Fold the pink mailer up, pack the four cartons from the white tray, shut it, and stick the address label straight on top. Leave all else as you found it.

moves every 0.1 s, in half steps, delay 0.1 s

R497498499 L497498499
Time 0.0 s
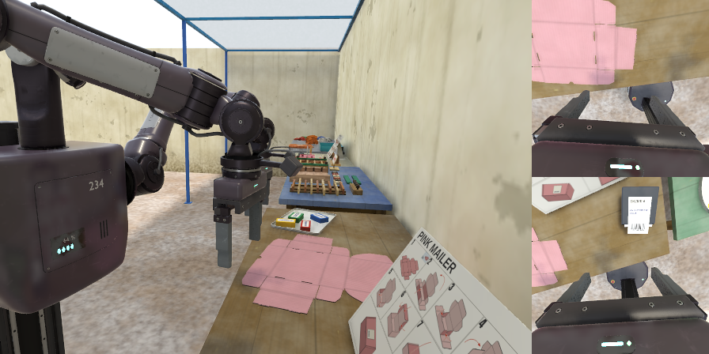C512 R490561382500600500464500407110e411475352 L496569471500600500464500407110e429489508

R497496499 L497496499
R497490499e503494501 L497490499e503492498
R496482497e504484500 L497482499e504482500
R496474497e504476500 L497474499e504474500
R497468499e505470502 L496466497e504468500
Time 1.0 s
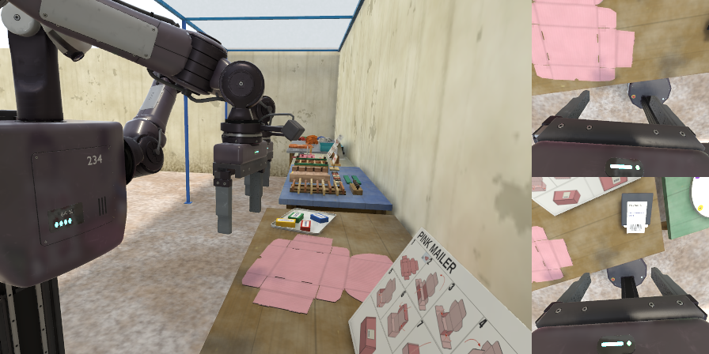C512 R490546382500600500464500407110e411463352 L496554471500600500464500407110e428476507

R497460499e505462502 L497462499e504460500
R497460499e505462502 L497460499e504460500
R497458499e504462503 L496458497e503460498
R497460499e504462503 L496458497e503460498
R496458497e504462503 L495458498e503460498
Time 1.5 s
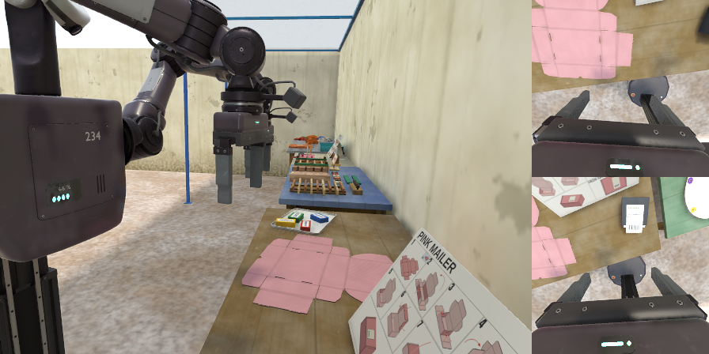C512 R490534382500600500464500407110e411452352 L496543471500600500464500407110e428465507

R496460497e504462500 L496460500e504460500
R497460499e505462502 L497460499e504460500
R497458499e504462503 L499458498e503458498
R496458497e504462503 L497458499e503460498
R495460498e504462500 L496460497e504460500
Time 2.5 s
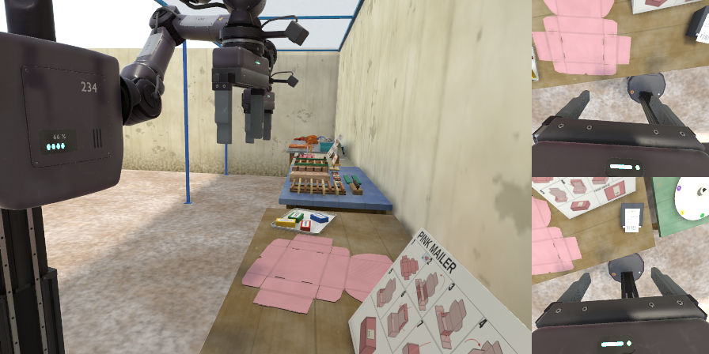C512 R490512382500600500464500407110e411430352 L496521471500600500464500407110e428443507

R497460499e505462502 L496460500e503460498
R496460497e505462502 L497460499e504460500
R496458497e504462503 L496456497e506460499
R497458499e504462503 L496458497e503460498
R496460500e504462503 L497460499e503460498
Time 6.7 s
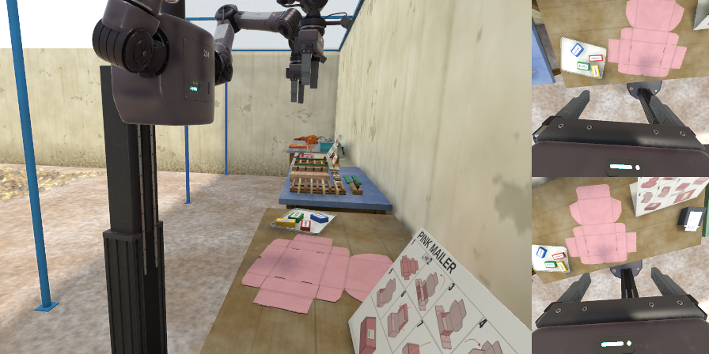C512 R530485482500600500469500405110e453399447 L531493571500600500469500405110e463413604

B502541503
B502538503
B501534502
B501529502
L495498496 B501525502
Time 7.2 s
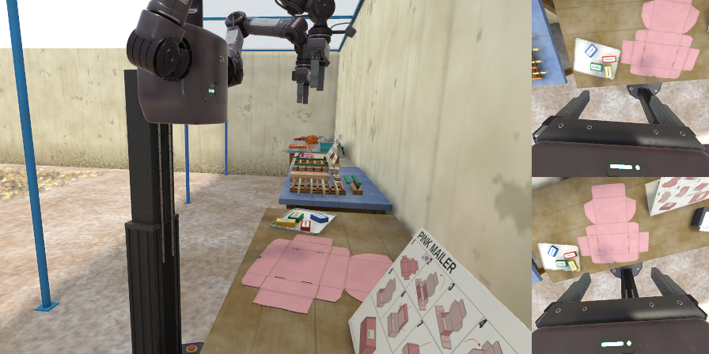C512 R538485504500600500470500405110e461399468 L538493593500600500470500405110e469413625

B501520502
B501515501
B501510501
B500505500
hold
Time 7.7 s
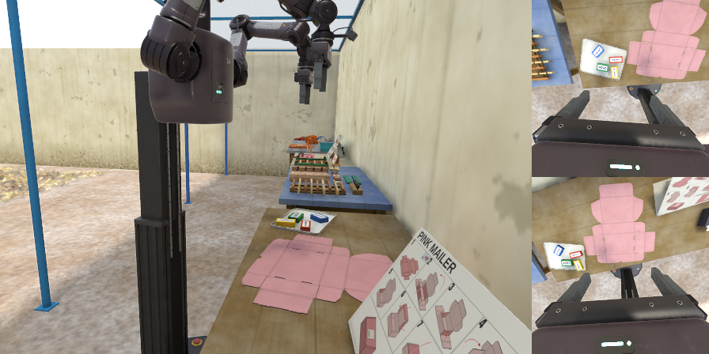C512 R542485514500600500471500404110e465399478 L542493604500600500471500404110e472413635

hold
hold
hold
hold
hold
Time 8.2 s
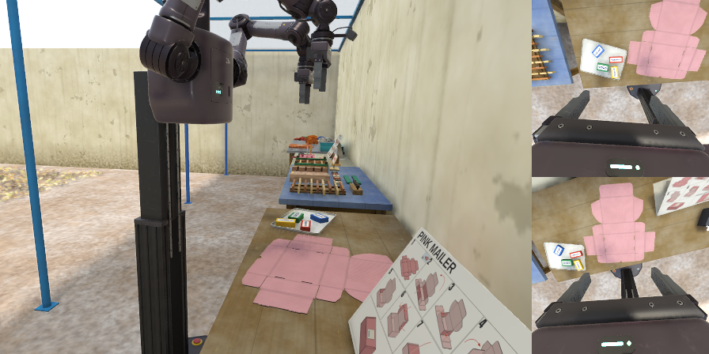C512 R542485513500600500471500404110e465399478 L541493603500600500471500404110e472413635

hold
hold
hold
hold
R496500500
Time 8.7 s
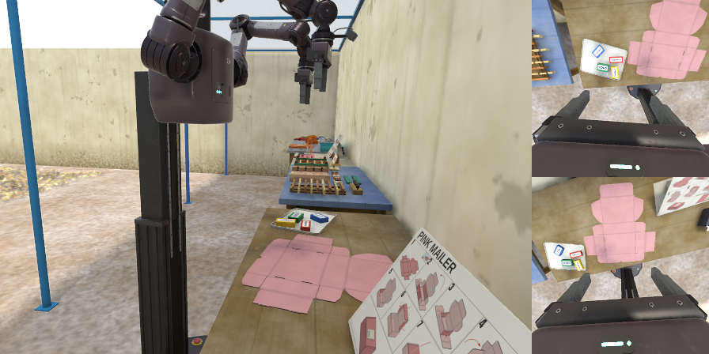C512 R542485514500600500471500404110e465399478 L541493603500600500471500404110e472413635

R497506506503502501500
R497510511504504500500
R496514514507504501500
R495520519508506502500
R493524524511508503500 L496498497
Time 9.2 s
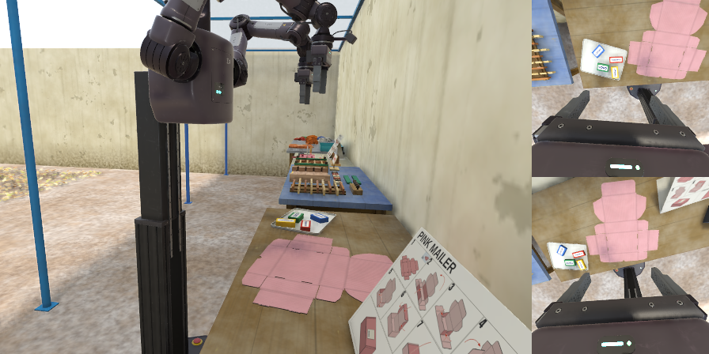C512 R542487517499600503468503405110e467400477 L542493603500600500471500404110e472413635

R490526531514510504500
R489530538518512504500
R488532544518514504500e530520476
R486530549522516506500e532524475
R484528557524520507500
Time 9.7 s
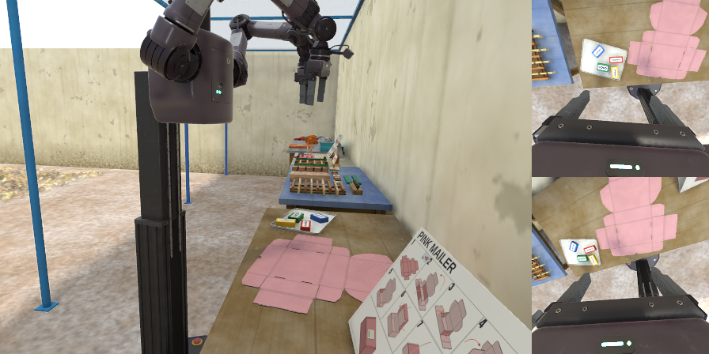C512 R540495526497599517458514410110e474405470 L542493603500600500471500404110e472413635

R483526560526522510500
R480522564530526513500
R480516566533530514500
R479508569535532517500
R480498571538534522500
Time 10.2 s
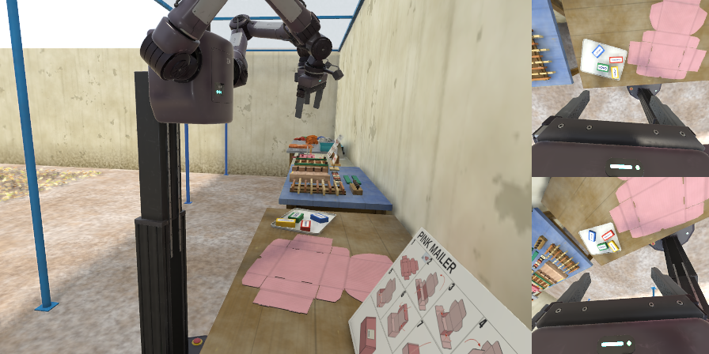C512 R536502544493590543437529428110e484415460 L542493603500600500471500404110e472413635

R482488567540538526500e534560458
R486478565540542530500e529564457
R492468559542544534500
R499460551545546539500
R508452539546548545500
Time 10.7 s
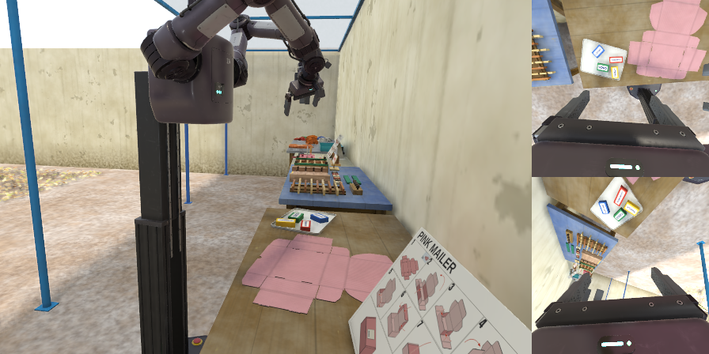C512 R533498563495566575409527470110e493432447 L541493603500600500471500404110e472413635

R517448527548550549500
R524448514548550553500
R531454503548550558500e501604461
R536466494548548562500
R539480488549546564500
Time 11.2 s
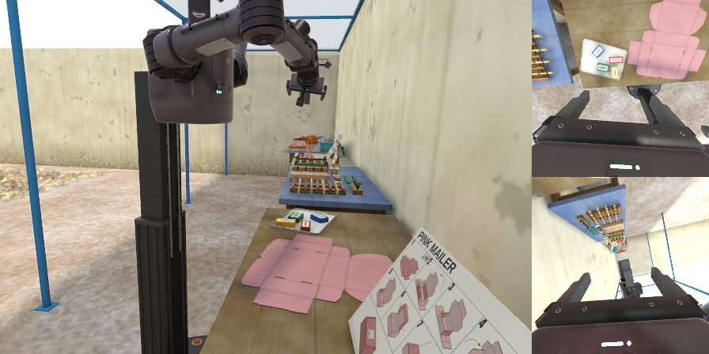C512 R540484569516525595406474523110e495462434 L542493603500600500471500404110e472413635

R539494483548544565500
R537510480547542568500e484600493
R535524476545542569500e480604502
R531538474543540570500e475604509
R526548472546540570500
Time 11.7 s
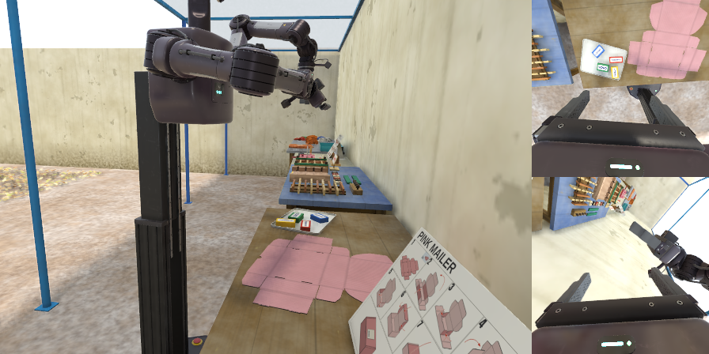C512 R551486565544505590450418529110e491484432 L542493603500600500471500404110e472413635

R523558467546540570500
R518564462546540570500e459586516
R512572456546542570500e452586520
R505580451545544569500e447580520
R500586447544544567500e444574522
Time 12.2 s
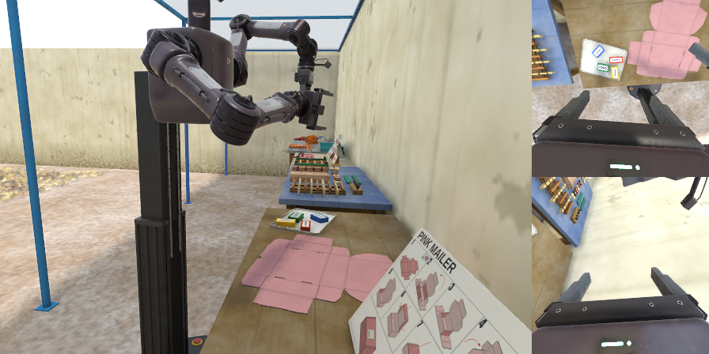C512 R558503555571510569521403493110e481509435 L542493603500600500471500404110e472413635

R497588445544546563500e440568524
R494590439540548560500e438560528
R494590435537548557500e436554529
R492592429534548552500e436548529
R488594424529550548500e437544531
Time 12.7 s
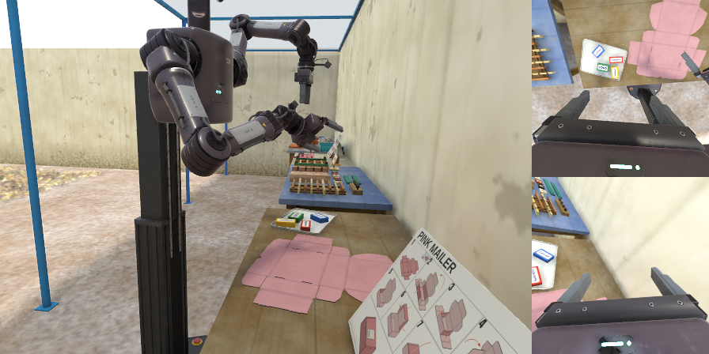C512 R557528539583536543556442441110e463527442 L541493603500600500471500404110e472413635

R484596422525550545500e436538533
R477596421522548543500e438530532
R468598422518546540500e439526530
R461598421515544540500e439522530
R452596426514542538500e443516529
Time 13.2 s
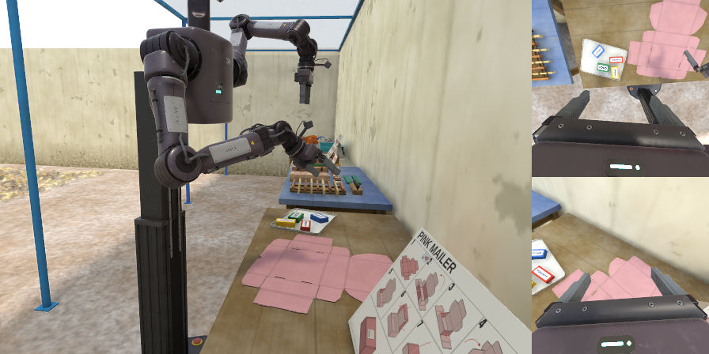C512 R552555518575564517537481409110e445537450 L542493603500600500471500404110e472413635

R443592431513540536500e447512527
R437588437511538535500e450510525
R431582442507536533500e454506524
R431574449506534531500e457502522
R429566455507530528500e461500520
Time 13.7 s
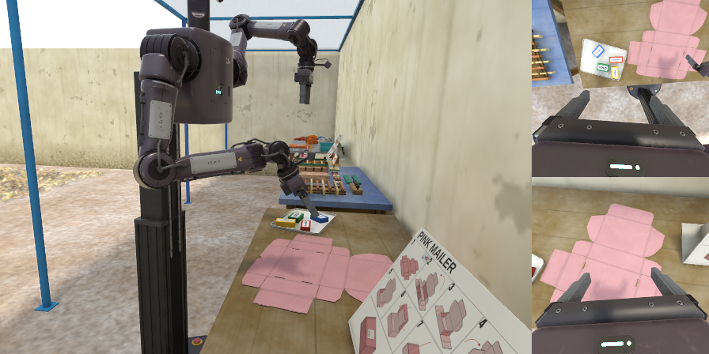C512 R535582498550587500500500400110e426540458 L542493603500600500471500404110e473413635

R432558460505526525500
R435550465504524523500
R441544471503522521500
R448536476503518517500
R455528481502514515500
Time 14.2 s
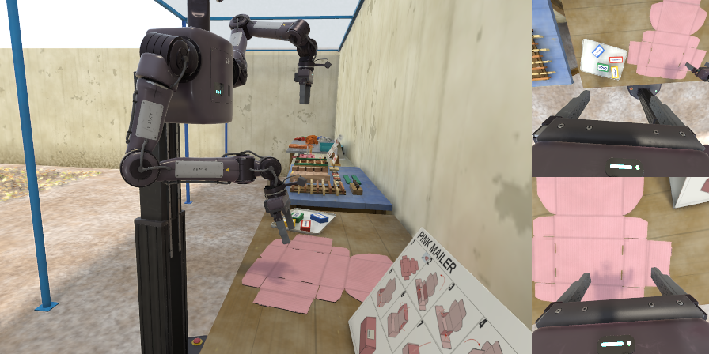C512 R519596490530595495478502403110e418539461 L541493603500600500471500404110e473413635

R464520485501510511500
R474514490499508507500
R483508494500506504500
hold
hold
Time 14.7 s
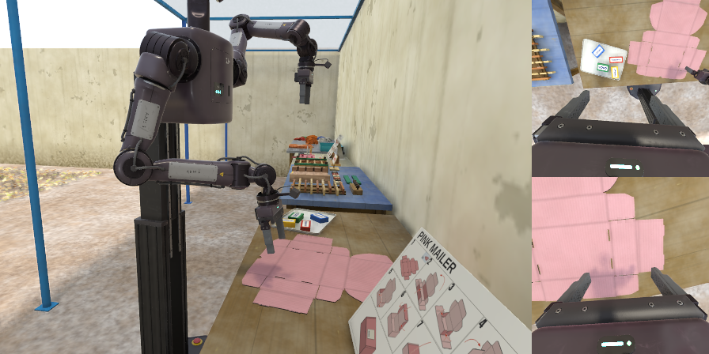C512 R511602486520598493468500405110e414539463 L541493603500600500471500404110e473413635

hold
hold
hold
R496498497
hold
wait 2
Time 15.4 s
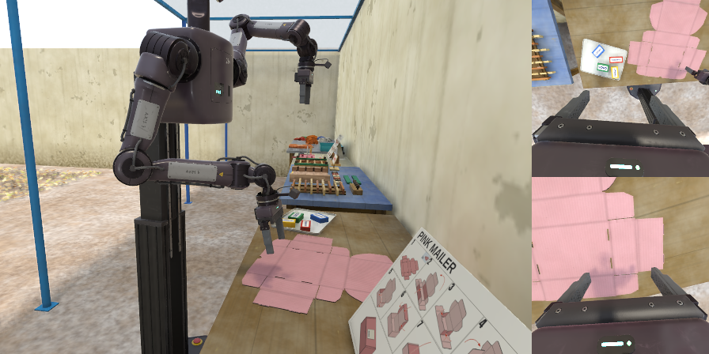C512 R510602486520598493468500405110e414539463 L541493603500600500471500404110e473413635

hold
L498500497
L502506495499504498500
L508512493496508497500
L511518491494510497500e517516514
L517522489494512497500e521522518
L519528485493516495500e525528520
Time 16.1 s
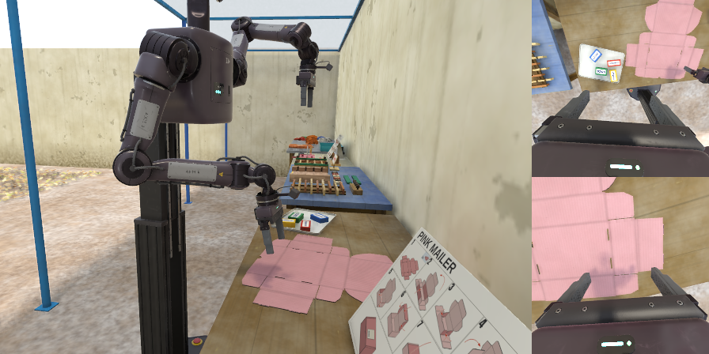C512 R510602486520598493468500405110e414539463 L544497602501600496465497406110e475415637

L523534480491518491500e526532522
L526538476490520490500e528538526
L528544473487522489500e531544526
L532548466486522487500e533552527
L531552462485522485500e533560527
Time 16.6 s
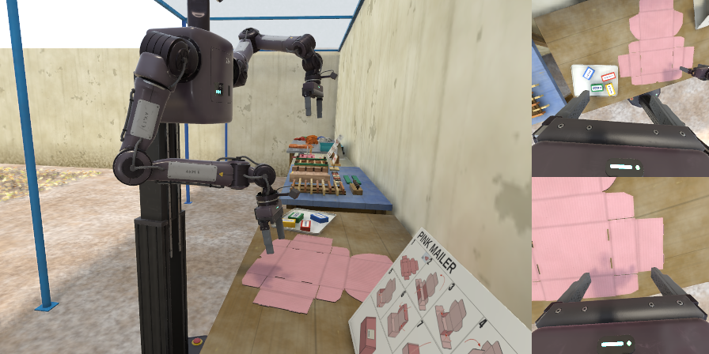C512 R510601486520598493468500405110e414539463 L552508596508599485447491415110e482424644

L534554458484520484500e534566524
L534556454483518482500e531572524
L532558450480518481500e527580524
L531558448480516481500e523588524
L528560448482512480500e521594518
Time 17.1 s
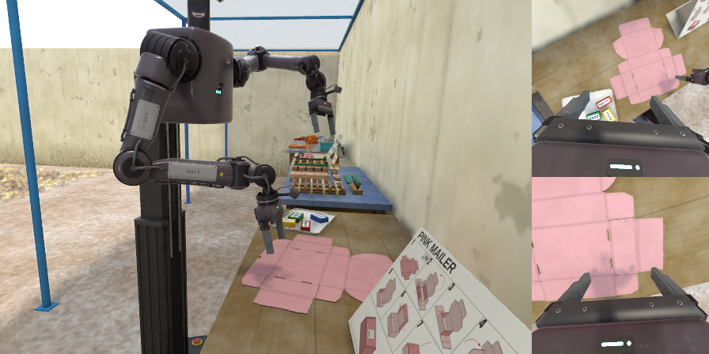C512 R511601486520598493468500405110e414539463 L563526582519592465430488430110e491448652

L527560446483508477500e514598513
L524560445483504477500e509602509
L521560447484500479500e499608503
L519560453486496478500e490606499
L517556456488492479500e485606490
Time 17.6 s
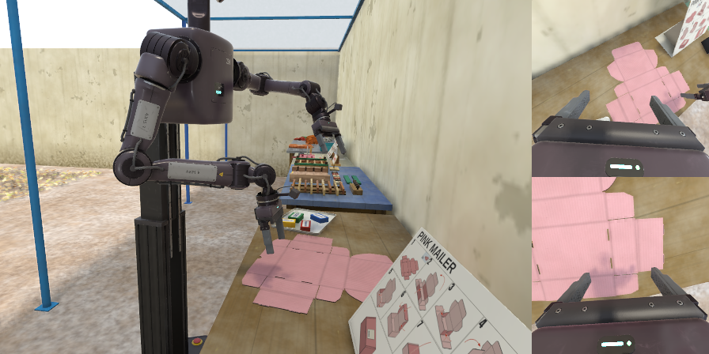C512 R511602486520598493468500405110e414539463 L570541570534581452426492434110e493471654

L515554464492488482500e479606482
L513554470496484484500e471606477
L508556477497482486500e466600471
L502556483501480490500e459594468
L495556491503478494500e456588458
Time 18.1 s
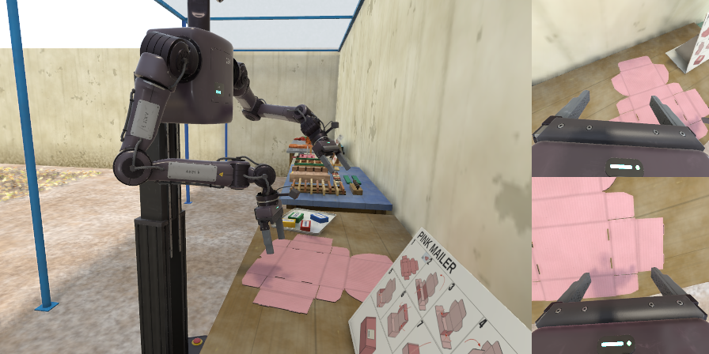C512 R510602486520598493468500405110e414539463 L574558562552572454434498424110e486499649

L489556497506478499500e451584454
L482558501508478502500e448578449
L473560501510480506500e449568446
L464562502513480511500e448560444
L457560501512482514500e449552441
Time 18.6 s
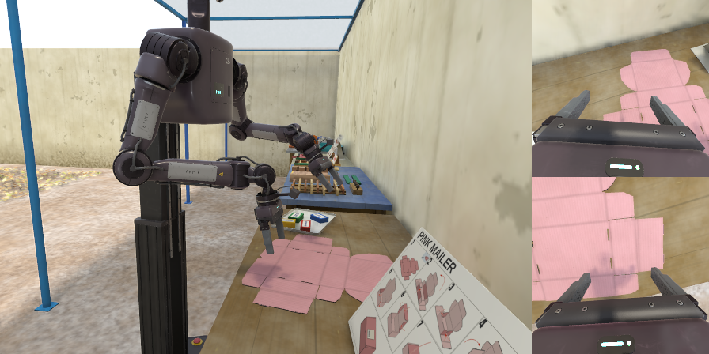C512 R510601486520598493468500405110e414539463 L569576561557577473453504412110e470524633

L450558500510484517500e447544442
L444556499511486519500e449538441
L441552496510488522500e454532443
L440546495508490523500e458526445
L440540495507490521500e460520449
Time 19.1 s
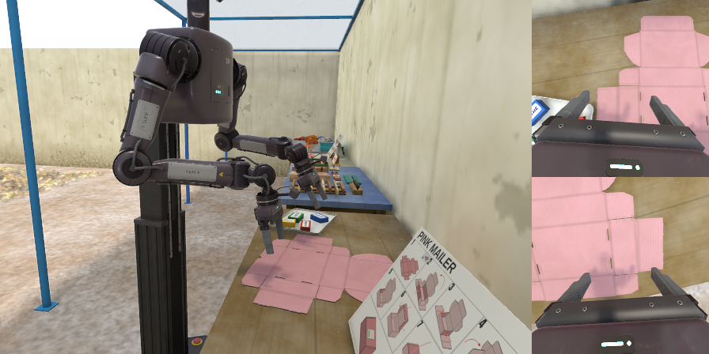C512 R510602486520598493468500405110e414539463 L556590561545588486462504407110e459533620

L441536492507492521500e464514451
L442532491504494520500e468510456
L449526490504496519500e473508460
L454520491503498517500e478508464
L460516490502498515500e483504470
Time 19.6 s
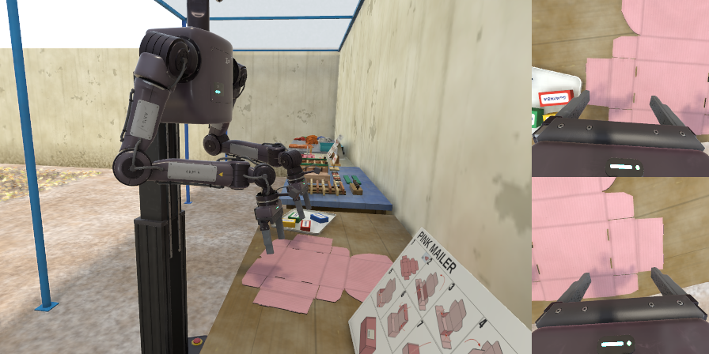C512 R510602486520598493468500405110e414539463 L540600558526596492467502406110e447536606

L468512492501498511500e487502477
L476506495502498508500
L485502497500500504500
L495500498499500503500
L497500499
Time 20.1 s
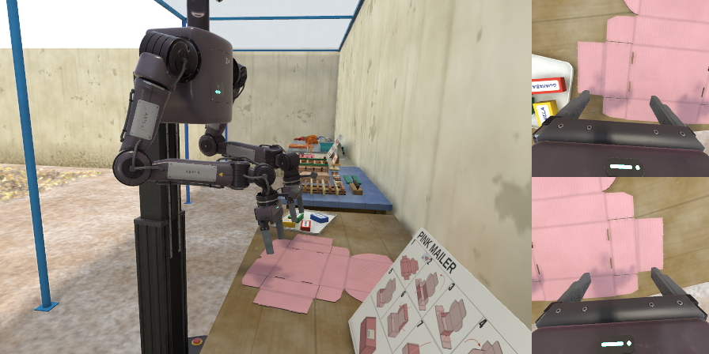C512 R510602486520598494468500405110e414539463 L534602557520598493468500405110e445537602

hold
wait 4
L496498500
hold
hold
hold
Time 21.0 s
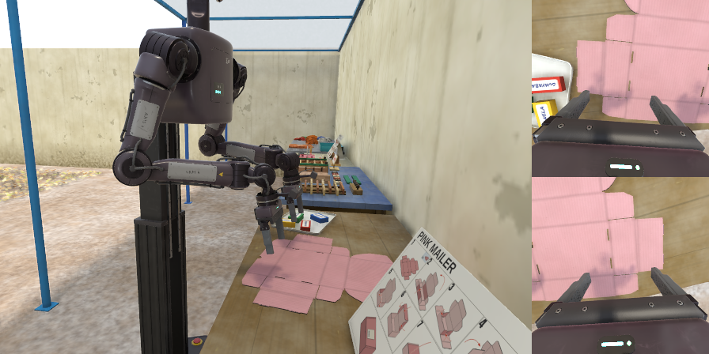C512 R510602486520598493468500405110e414539463 L534602557519598493468500405110e444537602

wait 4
R502500503500498500494 L495500498500502500486
R527508519499486498500 L479508491503510501500
R552518535499474498488 L462518485505518504473
R565522542499468498500 L455522484503522505500
R566522545501468497494 L455522484503522505460
R565520546501468497500 L452522483505522504500
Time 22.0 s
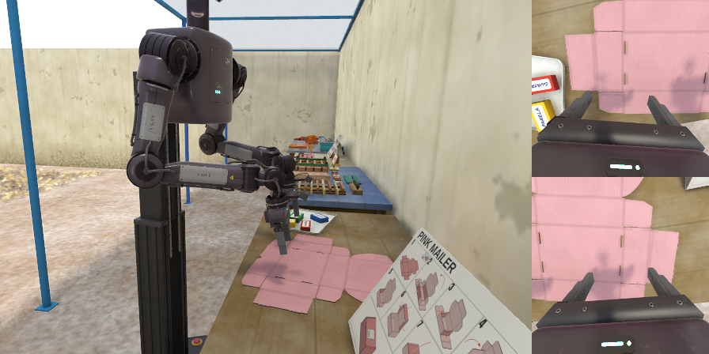C512 R520605492521598496484500401098e423541467 L527605554516598493457501410094e444536606

R564520545500468496494 L451522482505522504475
R563520543500468496500 L453522481506522506500
R565524542501468497495 L453522481504524507486
R564532540501470497500 L453522481503524505500
R555542538501474497500 L453522481503522505486
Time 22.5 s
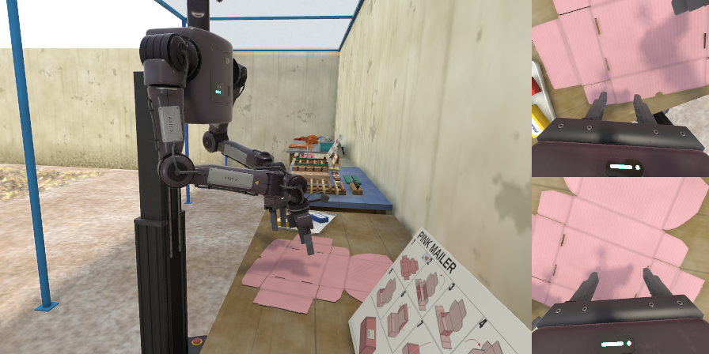C512 R541613506524597504518500402081e445541476 L514612549509599495437502423041e448534613

R534562524501482497500 L454520482505522504500
R513574511501492497500 L453520481505522504486
R501562502 L451522482506522506500
R496542497 L452522479504522507487
R493532495 L452522479503524505500
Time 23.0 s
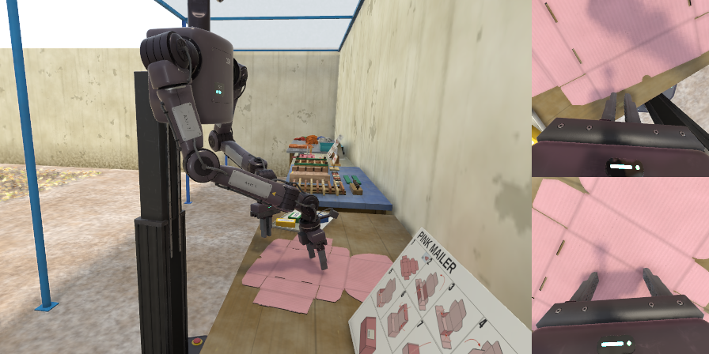C512 R548628511525597507529500404081e455539480 L502618544504600498423502436013e452534616

R488526495 L455520481505522504500
R487524493 L472512491504512503500
R487524493499500503500
hold
hold
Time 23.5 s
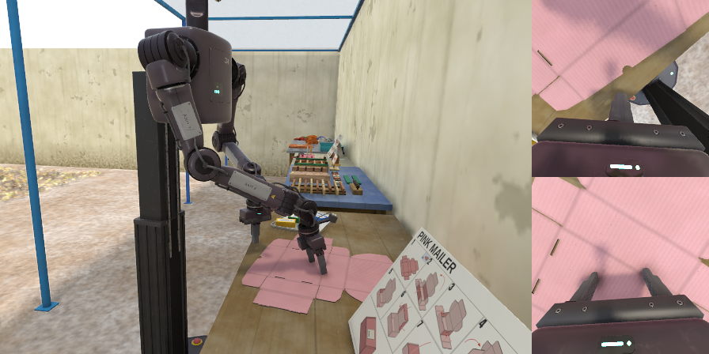C512 R548631511526596508529500404081e456539480 L494622541501600500415501448000e456534616

hold
hold
L501500497
hold
L502498499
L502498499
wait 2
L503524498
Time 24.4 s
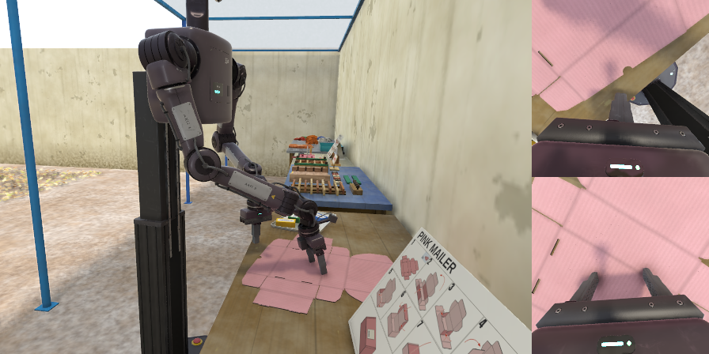C512 R548631511526596508529500404081e456539480 L494622541501600500415501448000e456535615

L505548497
L505544497
L505528497
L506518499
L506512499
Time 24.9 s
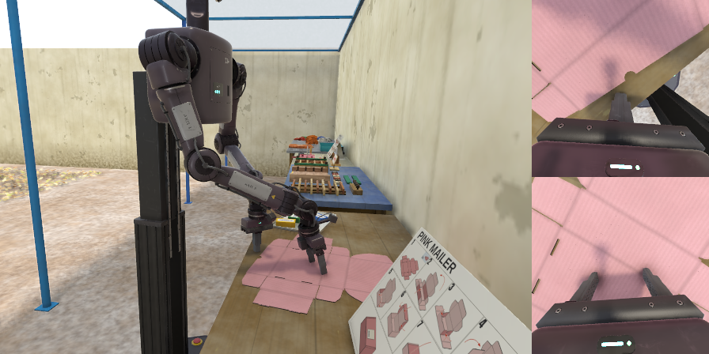C512 R548631511526596508529500404081e456539480 L495630540501600500415501448000e459536613

L505506497
L505502497
L512502493
L520502491
L522502490
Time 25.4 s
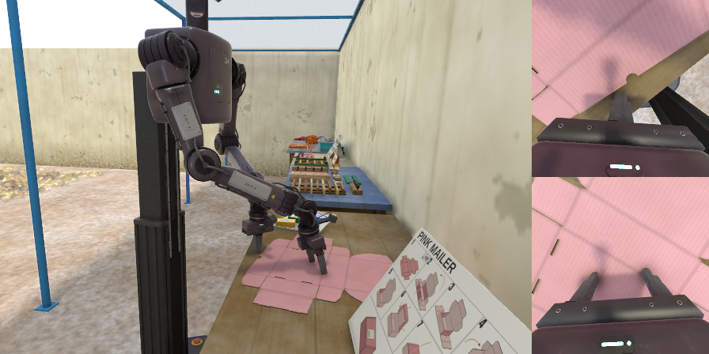C512 R548631511526596508529500404081e456539480 L496632540500600501414500448000e459537611

L511500496
L511490496
L513476495
L515466494
L517466493
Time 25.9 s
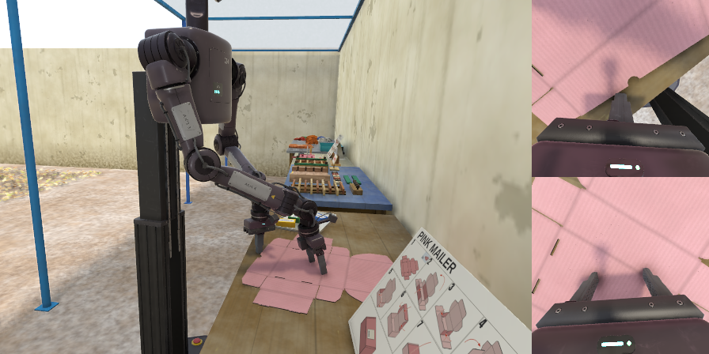C512 R548631510526596508528500404081e456539480 L497630540500600501415500448000e459537610

L520466491
L525466491
L526468490
R485526494 L530470488497500495500
L543470483494500485500
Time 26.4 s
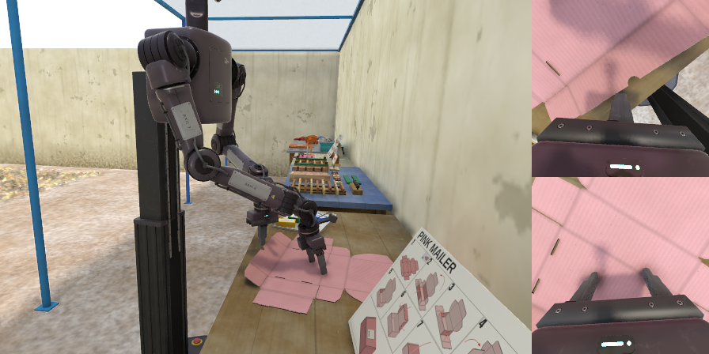C512 R548631510527596508528500404081e456539480 L500622539499600501415500448000e456537610

L556470478491500475500
L568480474488500470500
L570496474488500470500
L563512478489500472500
L557522480488498470500
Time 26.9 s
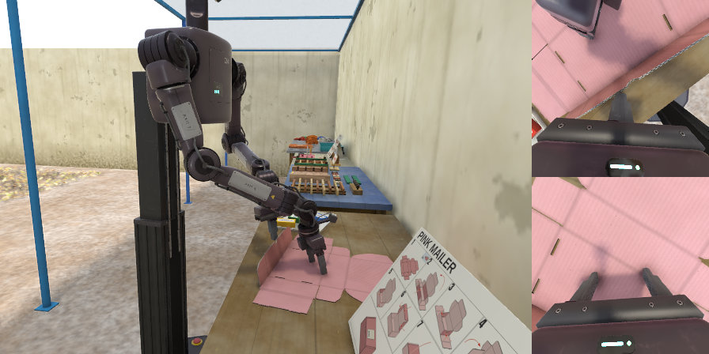C512 R548631510527596508528500404081e456539480 L513616534519598494416513448000e469535616

L552534482490498469500
L545538486491500471500
L528526493495502482500
hold
hold
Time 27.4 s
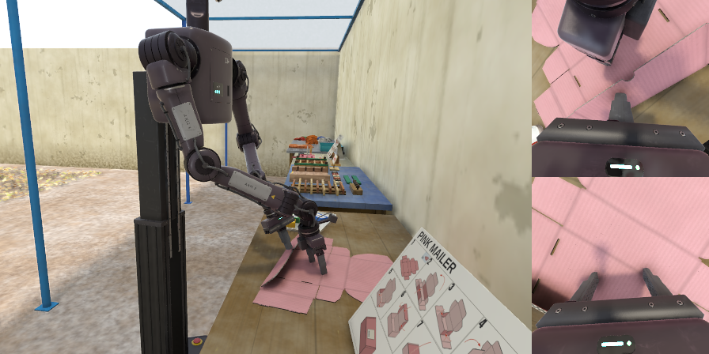C512 R548631510526596508528500404081e456539480 L525623530542590486421528446000e482533615

hold
L500502504501498502500
L489490517501490513500
L477476533503482526500
L468474545504478532500
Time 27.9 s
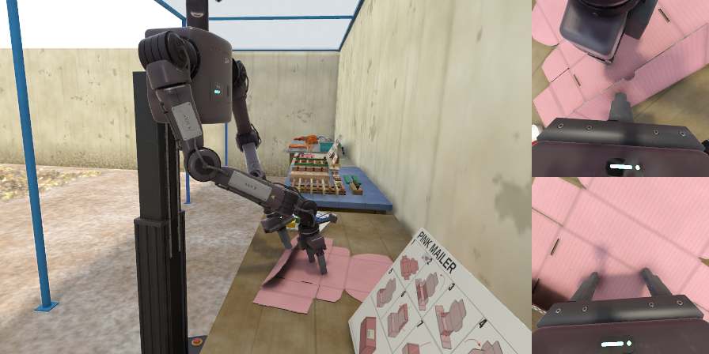C512 R548631510526596508528500404081e456539480 L524622531539591486421525444000e481533617

L464480547503476530500
L458494553504474528500
L458506556505470525500
L471512562503468521500
L489514566504468519500
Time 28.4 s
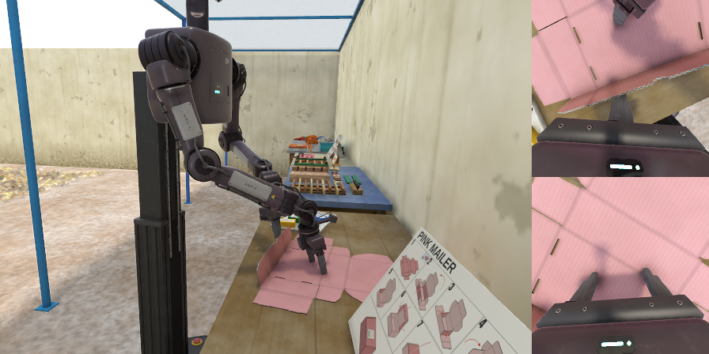C512 R548631510526596508528500404081e456539480 L514618544515599495433507427000e461534619

L508518571503466514500
L524518576501464511500
L540518576502464508500
L553516567502468508500
L572504526500480504500
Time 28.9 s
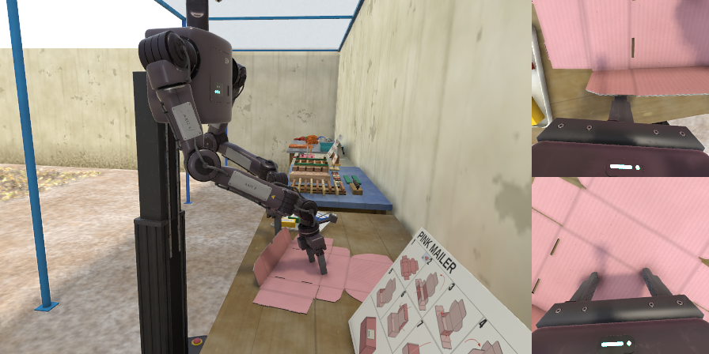C512 R548631510526596508528500404081e456539480 L517623565503600499460500409000e447535610

L583492481501494502500
L574480440
L547476412500500500500
L510486398494500501500
L478502403486500503500
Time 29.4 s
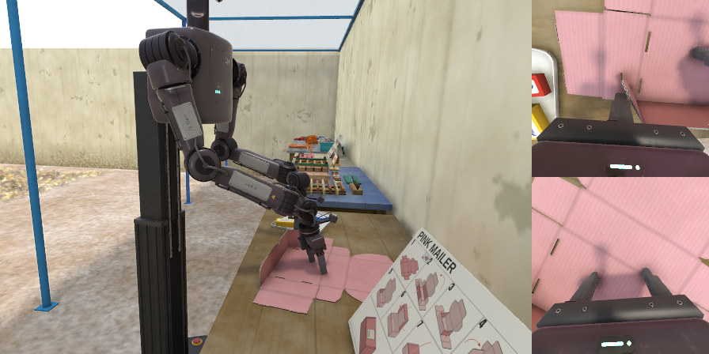C512 R548631510526596508528500404081e456539480 L535621555500600499468499405000e460541594

L443520426479500507500
L426532457475500509500
L443530484483500507500e467496498
R486522496 L486512496493500499500e495500507
R488508495 L536498507501498493500
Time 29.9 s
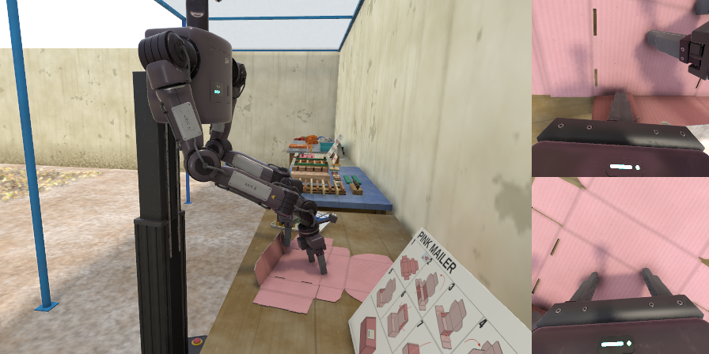C512 R547631510527596508528500404081e456539480 L523625541494598483468482407000e453541589

R488492491 L574492514501498486500
R492490465 L588488518500498484500
R498490439 L585488521500498484500
R497494424 L581492526503498485500
R500496429 L580494533506498485500
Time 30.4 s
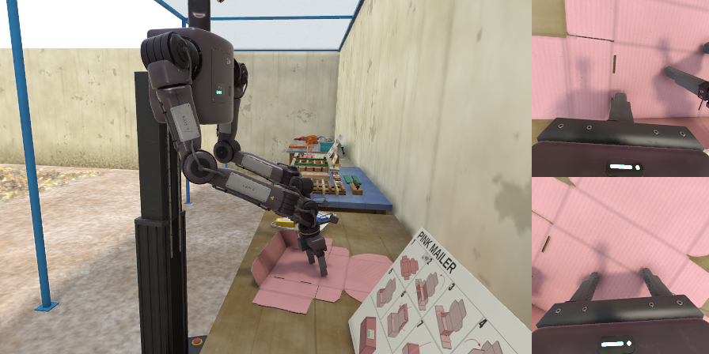C512 R547629503525597507528500404081e453540477 L541624545506598483468486406000e462542592

R501498456 L580498538506498485500
R498500485 L581500542506500485500
R498506501 L580500545507500487500
R497512502 L578502541507500487500
R495516498 L574516530505498488500
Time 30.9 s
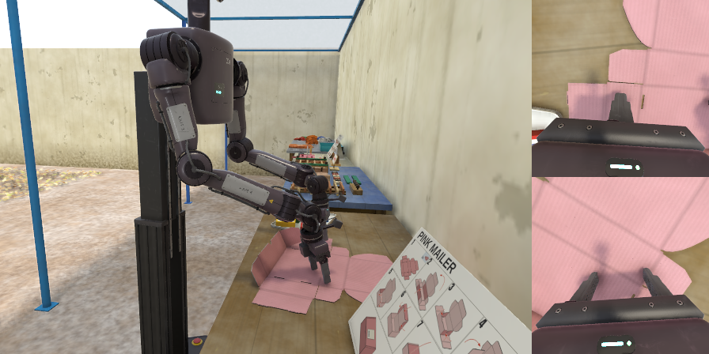C512 R547630493525597507529500404081e452540473 L564623555518598488467495406000e476541595

R491518496 L564526520504498491500
R491518496 L537518509
L513506502
hold
hold
